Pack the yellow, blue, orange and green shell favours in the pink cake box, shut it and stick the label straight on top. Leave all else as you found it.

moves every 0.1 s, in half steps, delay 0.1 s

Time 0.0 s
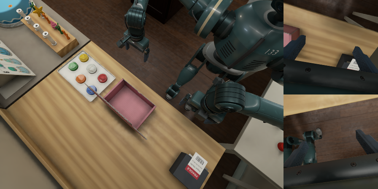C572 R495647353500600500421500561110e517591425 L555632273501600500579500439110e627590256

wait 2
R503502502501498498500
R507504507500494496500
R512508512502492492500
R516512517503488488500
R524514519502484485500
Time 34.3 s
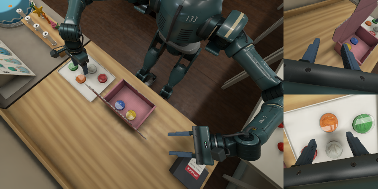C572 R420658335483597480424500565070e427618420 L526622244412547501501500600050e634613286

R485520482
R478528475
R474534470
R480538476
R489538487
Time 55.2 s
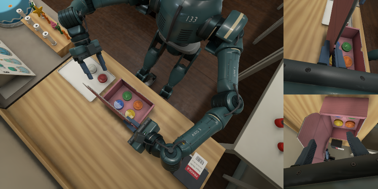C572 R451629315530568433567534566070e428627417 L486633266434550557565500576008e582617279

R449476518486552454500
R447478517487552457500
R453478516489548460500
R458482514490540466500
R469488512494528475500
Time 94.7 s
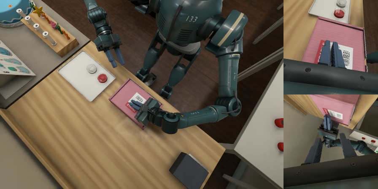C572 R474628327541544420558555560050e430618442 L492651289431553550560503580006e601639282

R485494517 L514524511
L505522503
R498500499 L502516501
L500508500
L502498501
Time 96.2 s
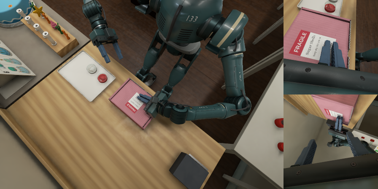C572 R472627330541543420558555560070e431617445 L500655297431552550560504580006e611640283

L501506498
L501494498
L501480498
L503468499
L505468499
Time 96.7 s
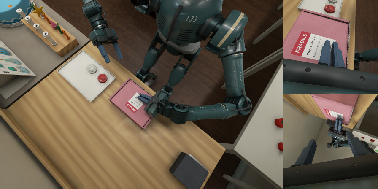C572 R471627329541544420558555560070e431617445 L500652297431553550560503580006e610639283

L504480498
hold
hold
L501480498500500500540
L509458494500500500540
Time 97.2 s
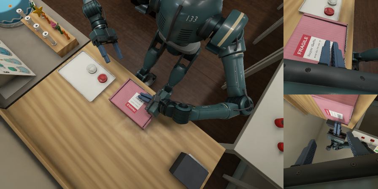C572 R471627329541544420558555560070e431617445 L501647296431553550560503580008e610637282

L532444478500500500540
L556444459500500500540
L573448446500500500540
L579454443500500500535
L579458443
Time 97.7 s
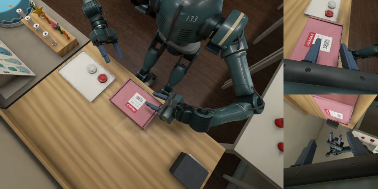C572 R471627329541544420558555560070e431617445 L514634287431553549560503580049e617631282

L574462447
L558470458
L539478470
L518490485
hold
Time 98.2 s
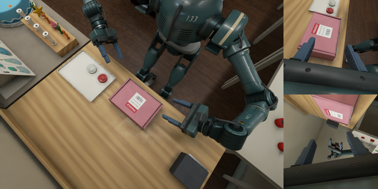C572 R471627330541544420558555560070e431617445 L529626276431553549560503580070e627627284

L500502500
hold
L500500500
hold
hold
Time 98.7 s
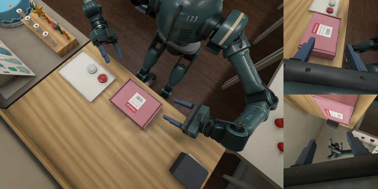C572 R471627330541544420558555560070e431617445 L529626276431553549560503580070e627627284

hold
hold
hold
hold
hold
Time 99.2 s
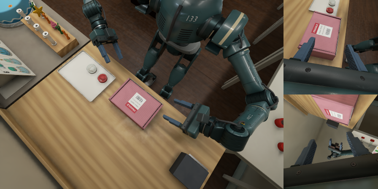C572 R471627330541544420558555560070e431617445 L529626276431553549560503580070e627627284

done
